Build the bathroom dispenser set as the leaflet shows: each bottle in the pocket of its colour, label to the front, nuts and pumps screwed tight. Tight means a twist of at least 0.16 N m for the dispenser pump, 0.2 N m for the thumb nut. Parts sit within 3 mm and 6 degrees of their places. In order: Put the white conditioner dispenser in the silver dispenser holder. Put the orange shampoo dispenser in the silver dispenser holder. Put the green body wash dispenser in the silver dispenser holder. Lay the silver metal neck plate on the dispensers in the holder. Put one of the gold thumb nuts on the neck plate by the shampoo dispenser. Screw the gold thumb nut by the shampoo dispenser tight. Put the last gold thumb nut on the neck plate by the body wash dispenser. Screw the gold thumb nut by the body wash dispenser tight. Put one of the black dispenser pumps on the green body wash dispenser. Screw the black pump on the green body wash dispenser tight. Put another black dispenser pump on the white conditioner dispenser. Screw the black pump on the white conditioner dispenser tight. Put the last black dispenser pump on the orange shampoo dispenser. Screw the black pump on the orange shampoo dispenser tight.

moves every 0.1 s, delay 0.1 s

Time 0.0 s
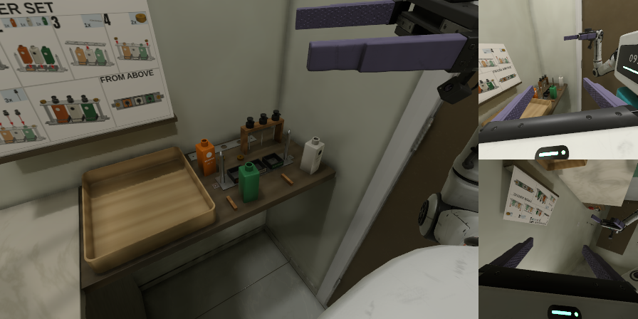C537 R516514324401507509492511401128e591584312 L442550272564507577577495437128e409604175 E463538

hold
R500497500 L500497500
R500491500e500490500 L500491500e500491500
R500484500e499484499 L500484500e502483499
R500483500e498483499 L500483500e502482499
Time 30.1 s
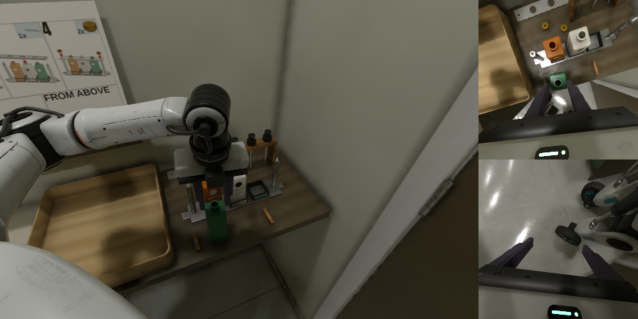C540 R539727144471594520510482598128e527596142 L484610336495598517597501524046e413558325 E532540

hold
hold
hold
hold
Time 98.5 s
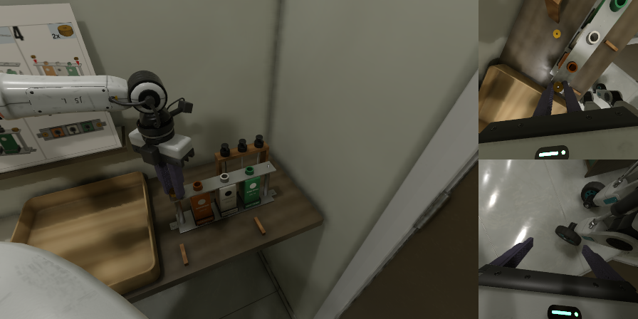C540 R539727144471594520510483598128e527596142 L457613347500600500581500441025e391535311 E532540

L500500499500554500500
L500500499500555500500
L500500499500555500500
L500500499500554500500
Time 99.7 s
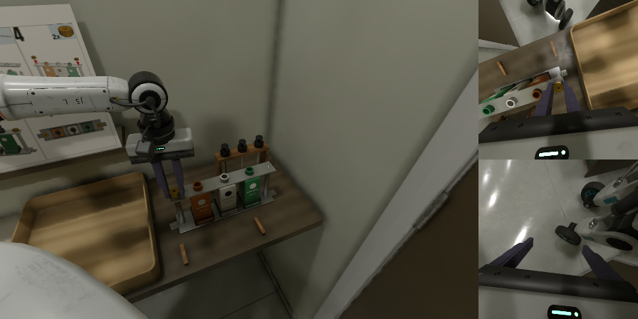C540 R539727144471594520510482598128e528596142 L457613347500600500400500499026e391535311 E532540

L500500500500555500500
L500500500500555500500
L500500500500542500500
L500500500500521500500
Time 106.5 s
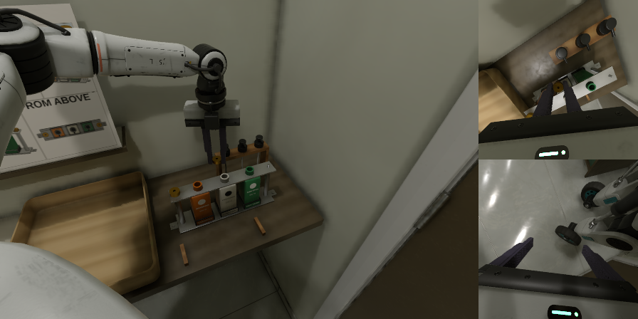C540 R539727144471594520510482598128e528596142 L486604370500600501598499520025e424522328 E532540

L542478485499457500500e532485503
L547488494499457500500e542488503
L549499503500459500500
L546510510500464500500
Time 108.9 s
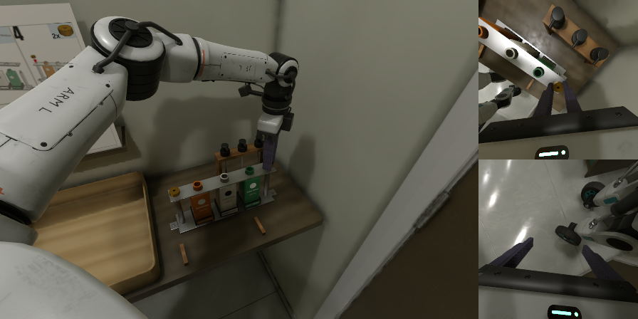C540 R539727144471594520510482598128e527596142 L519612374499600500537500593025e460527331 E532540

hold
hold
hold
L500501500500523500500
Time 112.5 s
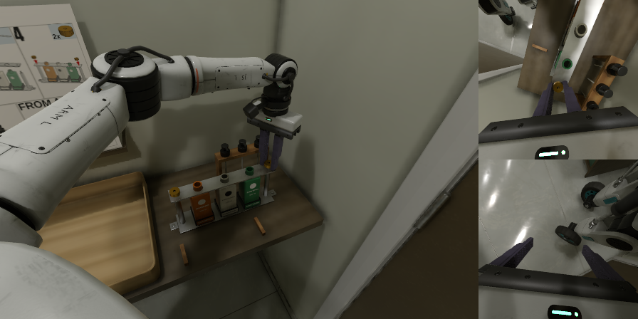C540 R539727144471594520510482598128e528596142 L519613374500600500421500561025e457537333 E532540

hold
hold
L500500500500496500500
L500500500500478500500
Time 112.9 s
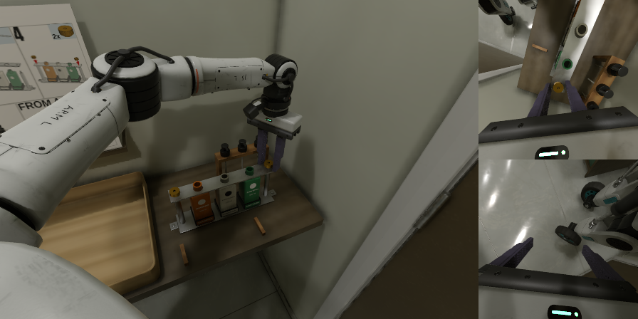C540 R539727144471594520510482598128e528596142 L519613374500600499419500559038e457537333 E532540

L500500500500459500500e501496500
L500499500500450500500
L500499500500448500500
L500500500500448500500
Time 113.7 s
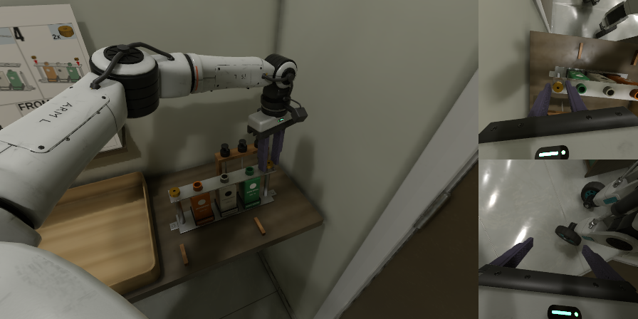C540 R539727144471594520510482598128e528596142 L519613374500600500435500424038e457534332 E532540

L500500500500449500500
L500500500500449500500
L500500500500449500500
L501500500500448500500
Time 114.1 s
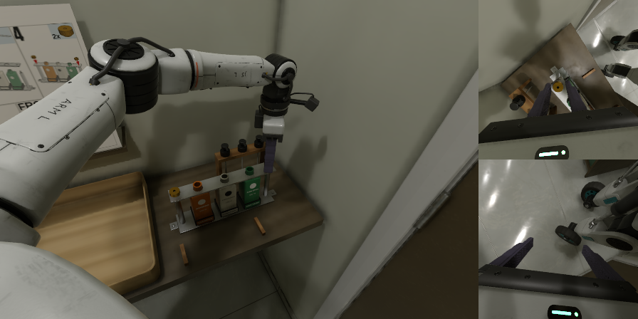C540 R539727144471594520510482598128e528596142 L519613374500600500509500400038e457533332 E532540

L501500500500448500500
L500500500500449500500
L500500500500449500500e502494499
L500499500500448500500
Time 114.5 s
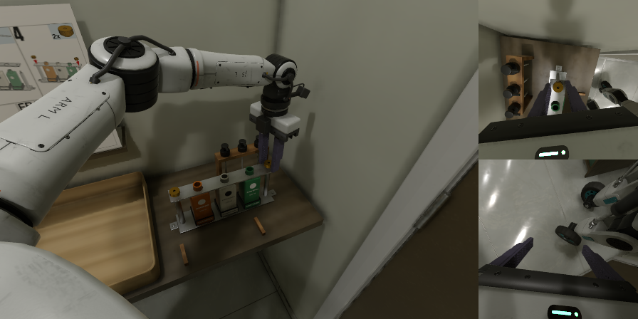C540 R539727144471594520510482598128e528596142 L519613374500600500577500436038e458532332 E532540

L500499500500448500500
L499500500500449500500
L500500500500449500500
L500500500500448500500
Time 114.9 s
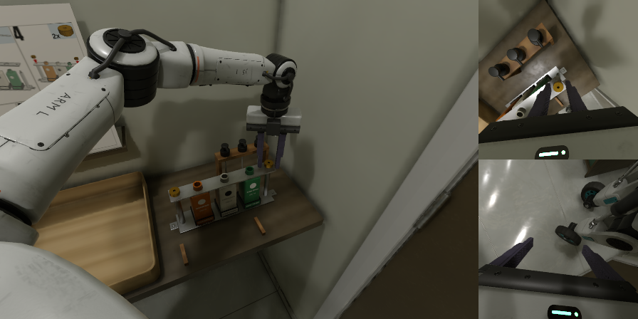C540 R539727144471594520510482598128e528596142 L519613374500600500600500510038e458530332 E532540

L500500500500448501500
L500500500500449500500
L500500500500449500500e503495499
L500500500500448500500
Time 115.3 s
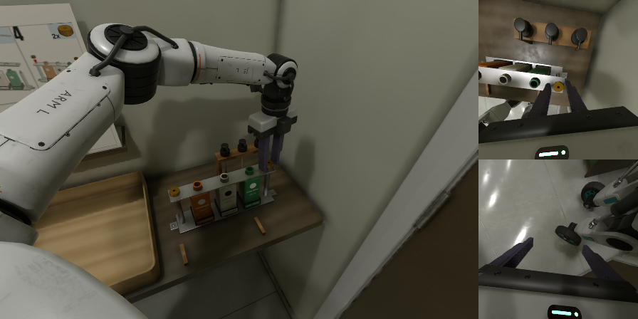C540 R539727144471594520510482598128e528596142 L519613374500600500563500578038e459528331 E532540

L500499500500452500500
L500500500499471500500
L500500500500490500500
hold
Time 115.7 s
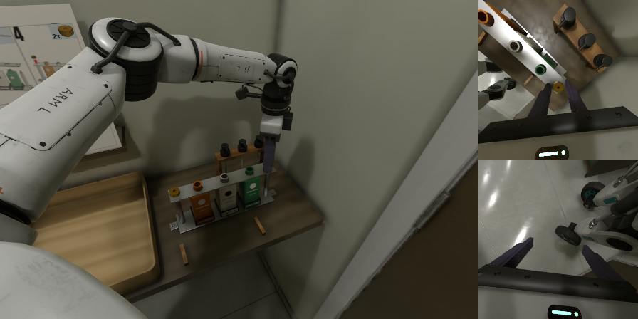C540 R539727144471594520510482598128e528596142 L519613374500600500521500598038e460527331 E532540

hold
L500500500500500500462
hold
hold
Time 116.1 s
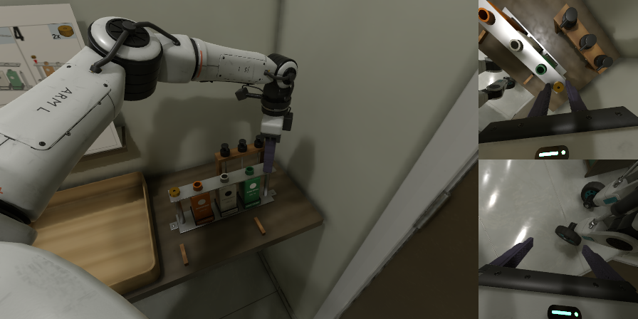C540 R539727144471594520510482598128e528596142 L519613374500600500521500598038e460527331 E532540

hold
hold
hold
L500500500500504500500
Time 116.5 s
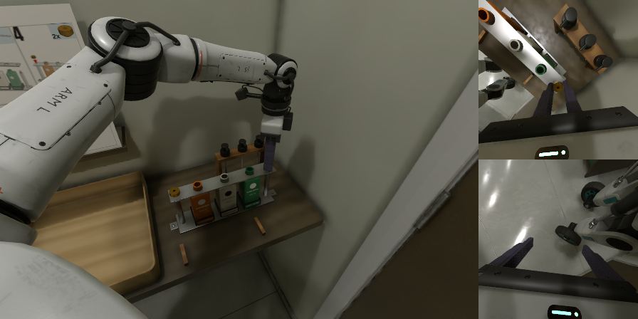C540 R539727144471594520510482598128e528596142 L519613374500600500521500598025e460527331 E532540

L500500500499522500500
L500500500499542500500
L500500500500550500500
L500500500500551500500
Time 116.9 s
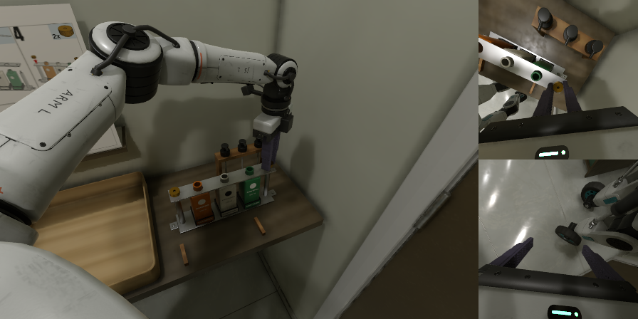C540 R539727144471594520510482598128e528596142 L519613374500600500568500574025e459529331 E532540

L500500500500551500500e499501500
L500500500500552500500
L500500500500552500500
L500500500500552500500
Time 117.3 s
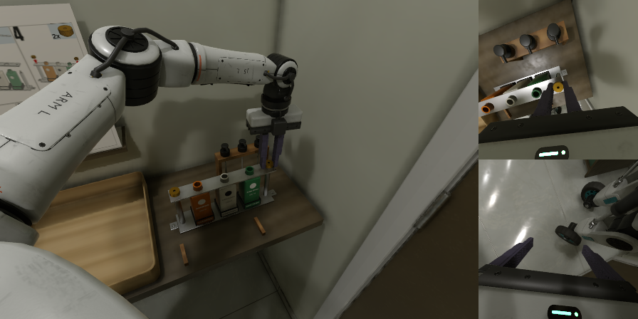C540 R539727144471594520510482598128e528596142 L519613374500600500600500504025e459530332 E532540

L500500500500551500500
L500500500500551500500
L500500500500552500500
L500500500500552500500
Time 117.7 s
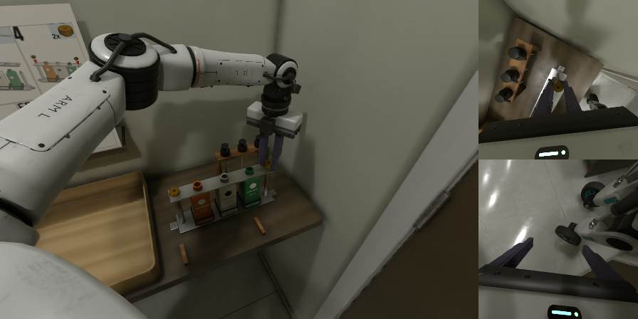C540 R539727144471594520510482598128e528596142 L519613374500600500573500431025e458532332 E532540

L500500500500552500500
L500500500500551500500e500500500
L500500500500551500500
L500500500500552500500
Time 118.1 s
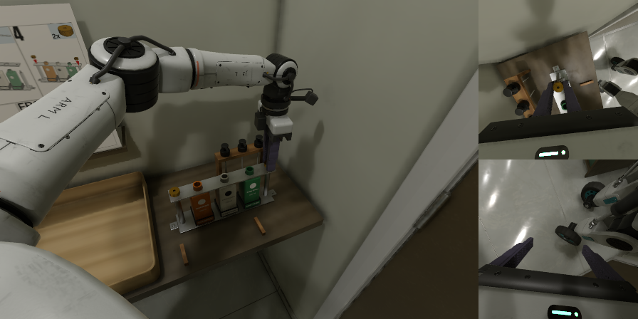C540 R539727144471594520510482598128e527596142 L519613374500600500503500400025e458533332 E532540

L500500500500552500500
L500500500500552500500
L500500500500551500500
L500500500500551500500
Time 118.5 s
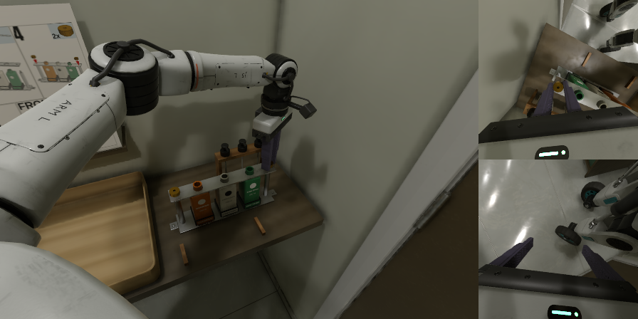C540 R539727144471594520510482598128e527596142 L519613374500600500431500428025e457535332 E532540

L500500500500552500500
L500500500500552500500
L500500500500552500500e501499500
L500500500500551500500
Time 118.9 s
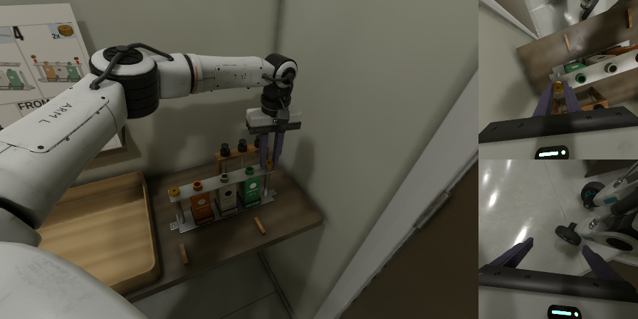C540 R539727144471594520510482598128e527596142 L519613374500600500400500499025e457535333 E532540

L500500500500551500500
L500500500500548500500
L500500500500530500500
L500500500500510500500
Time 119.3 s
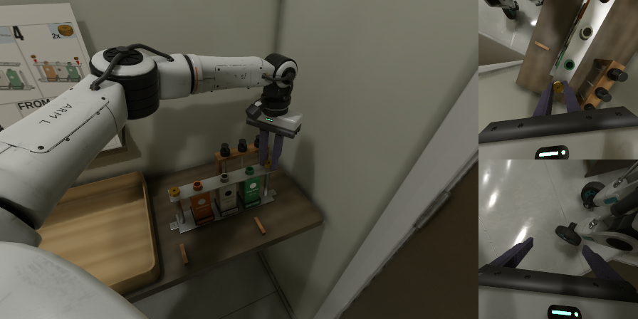C540 R539727144471594520510482598128e527596142 L519613374500600500420500559025e457536333 E532540

hold
hold
L500500500500500500513
hold
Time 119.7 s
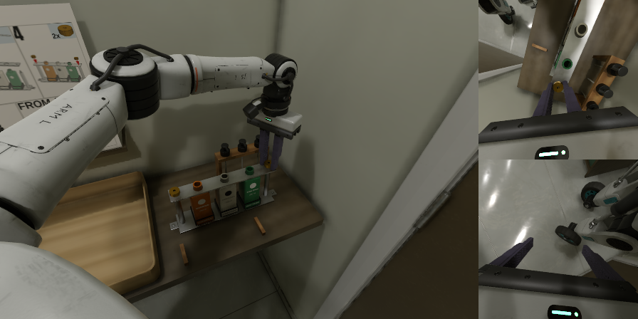C540 R539727144471594520510482598128e527596142 L519613374500600500420500561025e457536333 E532540

hold
hold
hold
hold
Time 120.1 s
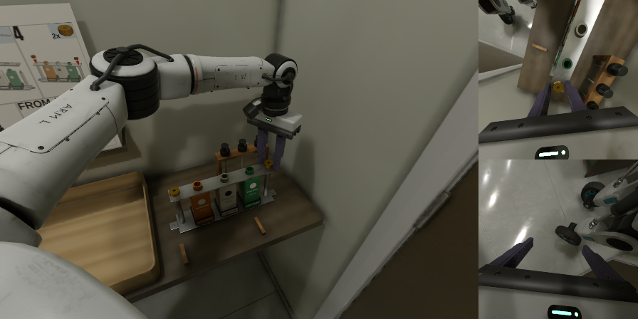C540 R539727144471594520510482598128e527596142 L519613374500600500420500561038e457536333 E532540

L500500500500488500500
L500500500500467500500
L500500500500453500500
L500500500500449500500
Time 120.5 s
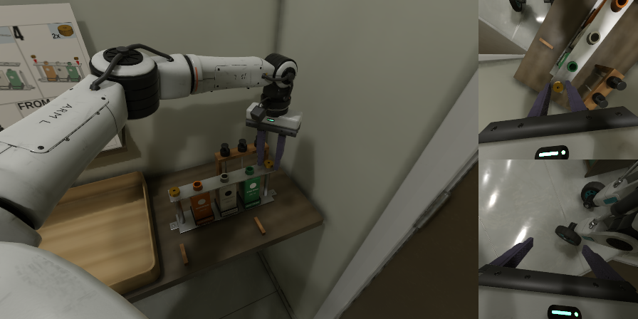C540 R539727144471594520510482598128e527596142 L519613374500600500402500522038e457536333 E532540

L500500500500449500500
L500500500500449500500e500495499
L500500500500448500500
L500500500500448500500
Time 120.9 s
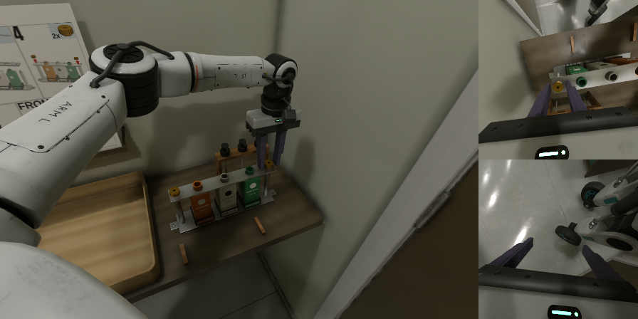C540 R539727144471594520510482598128e527596142 L519613374500600500416500446038e457535332 E532540

L500500500500449500500
L500500500500449500500
L500500500500448500500
L500500500500448500500
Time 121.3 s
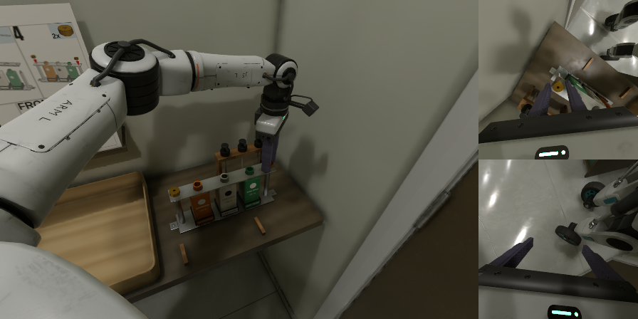C540 R539727144471594520510482598128e527596142 L519613374500600500479500402038e457534332 E532540

L500500500500449500500e501494499
L500500500500449500500
L501500500500448500500
L500500500500448500500
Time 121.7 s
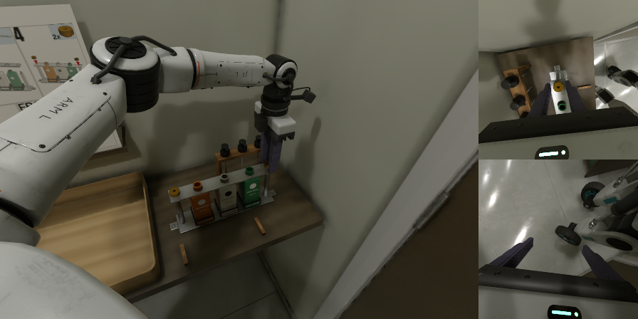C540 R539727144471594520510482598128e528596142 L519613374500600500555500417038e458533332 E532540

L500499500501449500500
L500500500500449500500
L500500500500448500500
L500500500500448500500
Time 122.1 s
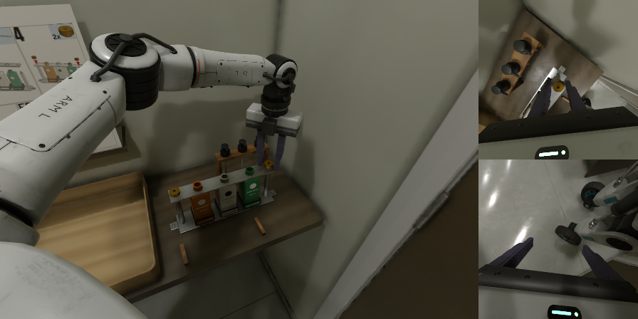C540 R539727144471594520510482598128e528596142 L519613374500600500598500481038e458532332 E532540

L500500500500449500500e501493498
L500500500500449500500
L500500500500448500500
L500500500500448500500
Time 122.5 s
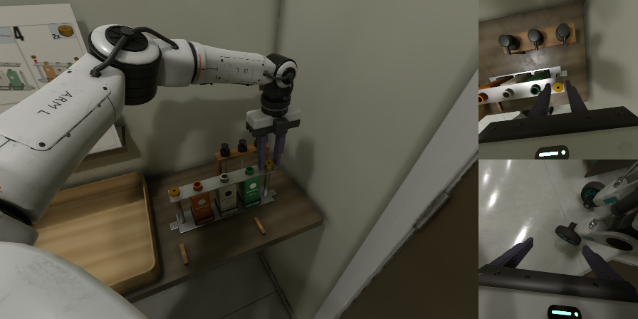C540 R539727144471594520510482598128e528596142 L519613374500600500583500556038e459529331 E532540

L500500500500449500500
L500500500500449500500
L500500500500460500500
L500500499500481500500
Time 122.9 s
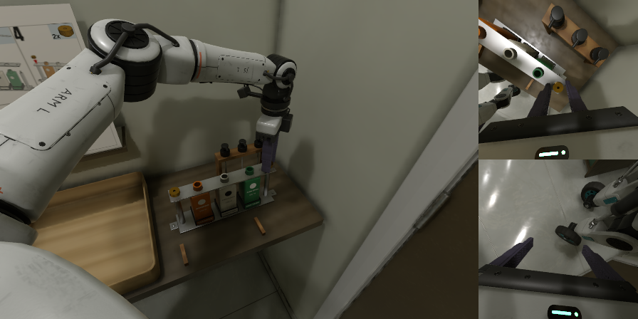C540 R539727144471594520510482598128e528596142 L519613374500600500525500597038e459528331 E532540

hold
hold
hold
L500500501499500500462
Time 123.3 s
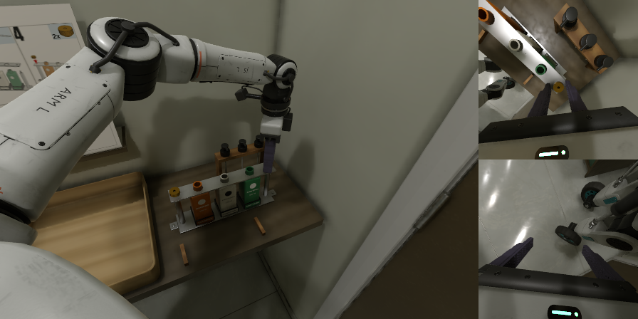C540 R539727144471594520510482598128e528596142 L519613374500600500521499598038e459527331 E532540

hold
hold
L500500499
hold
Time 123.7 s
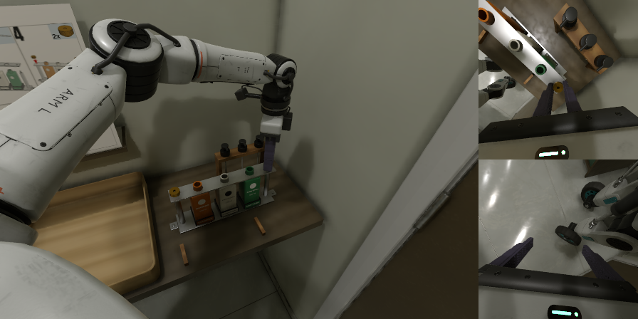C540 R539727144471594520510482598128e528596142 L519613374500600499521500598025e460528331 E532540

hold
L500500500501512500500
L500500500501533500500
L500500500500547500500
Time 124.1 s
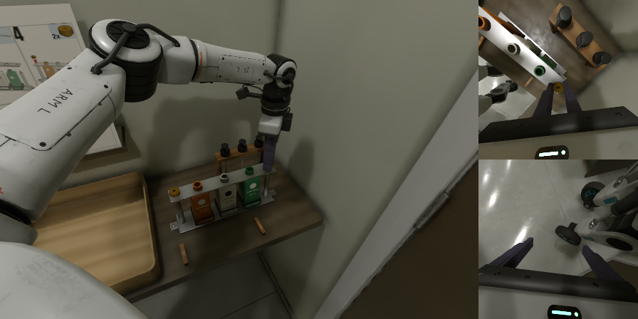C540 R539727144471594520510482598128e528596142 L519613374500600500543500590025e459528331 E532540

L500500500500551500500
L500500500500552500500
L500500500500552500500e499501500
L500500500500551500500
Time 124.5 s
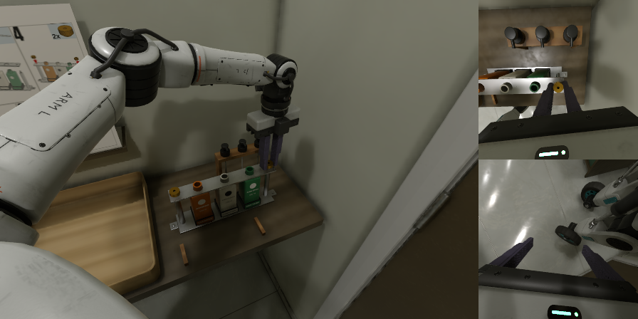C540 R539727144471594520510482598128e528596142 L519613374500600500595500532025e459530332 E532540

L500500500500551500500
L500500500500552500500
L500500500500552500500
L500500500500551500500
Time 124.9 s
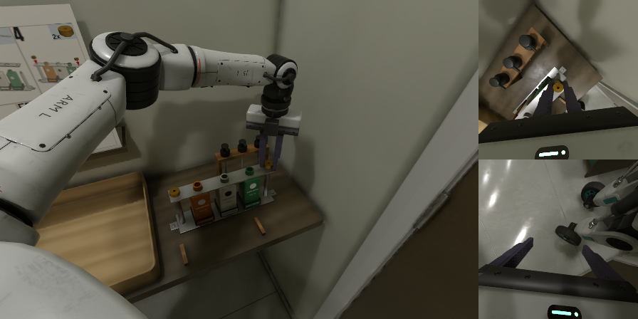C540 R539727144471594520510482598128e528596142 L519613374500600500590500456025e458532332 E532540

L500500500500551500500
L500500500500552500500
L500500500500552500500
L500500500500551500500
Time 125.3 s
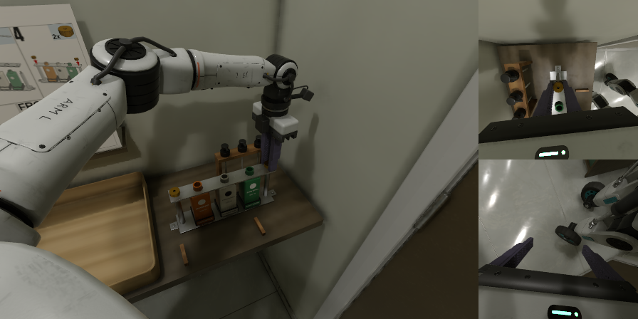C540 R539727144471594520510482598128e528596142 L519613374500600500531500405025e458534332 E532540

L500500500500551500500e499501500
L500500500500552500500
L500500500500552500500
L500500500500552500500
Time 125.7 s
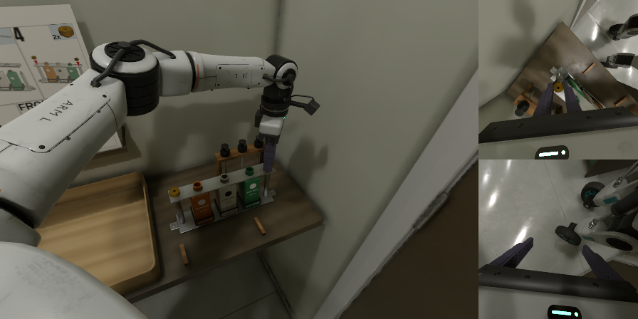C540 R539727144471594520510482598128e528597142 L519613374500600500455500411025e457535332 E532540

L499500500500552500500
L500500500500551500500
L500500500500551500500
L500500500500552500500e501499500
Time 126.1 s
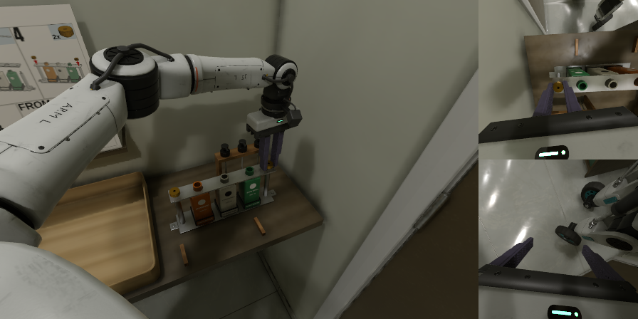C540 R539727144471594520510482598128e528597142 L519613374500600500405500470025e457536333 E532540

L500500500500552500500
L500500500500552500500
L500500500500551500500
L500500500500539500500
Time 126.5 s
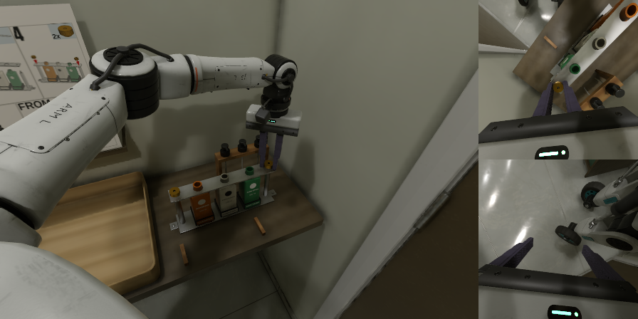C540 R539727144471594520510482598128e528596142 L519613374500600500411500546025e457536333 E532540

L500500500500519500500
hold
hold
L500500500500500500513
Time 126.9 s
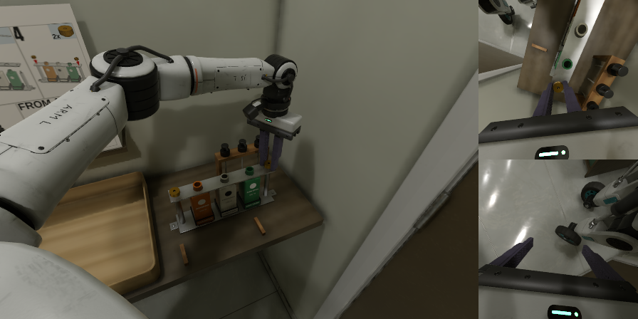C540 R539727144471594520510482598128e528596142 L519613374500600500421500561025e457537333 E532540

hold
hold
hold
L500500500500496500500
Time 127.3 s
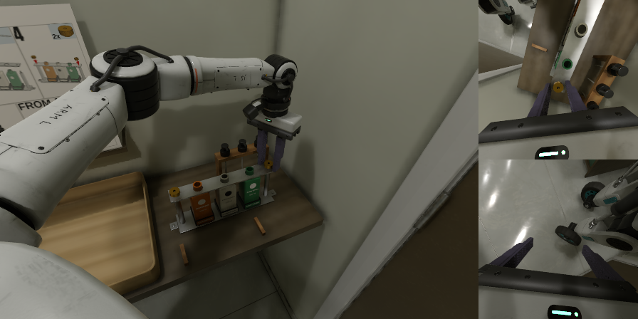C540 R539727144471594520510482598128e528596142 L519613374500600500421500561038e456537333 E532540

L500500500500478500500
L500500500500459500500
L500500500500450500500
L500500500500448500500
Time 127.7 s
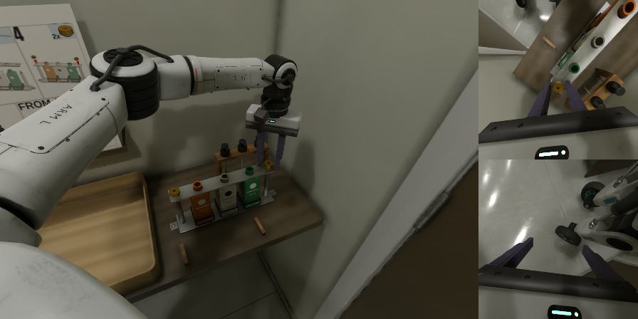C540 R539727144471594520510482598128e528596142 L519613374500600500401500513038e457537333 E532540

L500500500500448500500e503495500
L500500500500449500500
L500500500500449500500
L500500500500448500500
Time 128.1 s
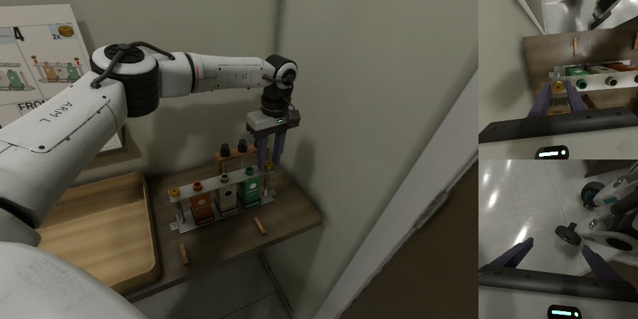C540 R539727144471594520510482598128e528596142 L519613374500600500421500438038e457535332 E532540

L500500500500448500500
L500500500500449500500
L500500500500449500500
L501499500500448500500
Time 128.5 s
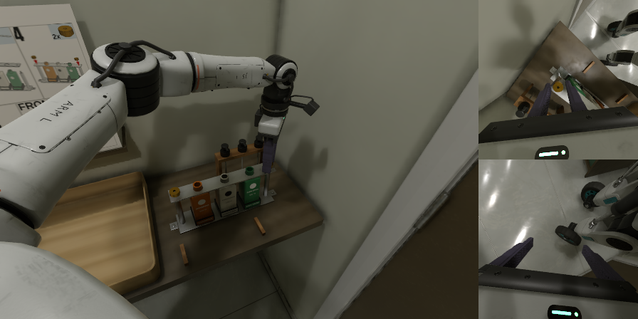C540 R539727144471594520510482598128e528596142 L519613374500600500489500401038e458535332 E532540

L501499500500448500500e500494498
L500500500500449500500
L500500500500449500500
L500500500501448500500
